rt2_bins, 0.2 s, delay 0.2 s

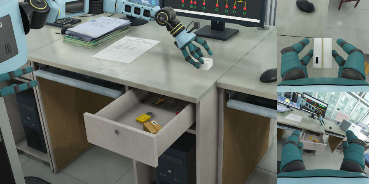R 388 -105 399, 18 98 -7, 92 -14 36, 112, tips 19 -66 131, 19 66 131, -19 66 131, -19 -66 131. L 564 604 216, 69 6 -72, 8 -100 -1, 68, tips 19 42 131, 19 -42 131, -19 -31 135, -19 30 135. Camera 1237 -691 841, -54 70 -46, 81 58 -7

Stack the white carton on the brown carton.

0 128 128 128 128 128 128 0 128 128 128 128 128 128 128 128 128 128 128 128 119 91 128 128 129 111 100 128 128 128 128 128 128 128 128 128 128 128 128
